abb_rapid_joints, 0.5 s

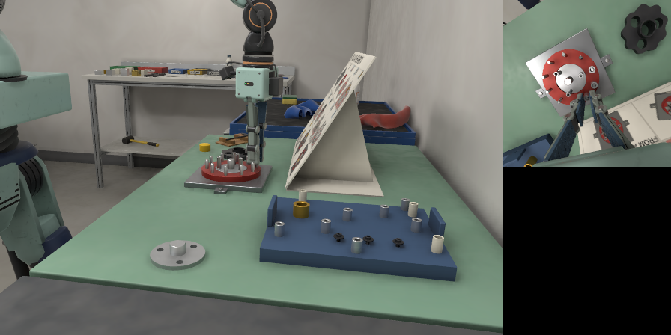R joints -31 45 -12 100 14 37 24, 499 192 905, 0 0 -100, 21 98 0, 13. Torso joints 437. Base. Camera 623 -681 1137, -14 95 -29, 99 15 2
MoveAbsJ [-31.4,44.6,-12.0,100.0,13.7,37.2,24.0], vmax, fine, tool0;
g_MoveTo 13.3;
Set_torso [437.0];
Set_base [0.0,0.0,0.0];

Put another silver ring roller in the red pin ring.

MoveAbsJ [-31.3,44.6,-11.9,100.1,13.8,37.0,23.9], vmax, fine, tool0;
g_MoveTo 28.3;
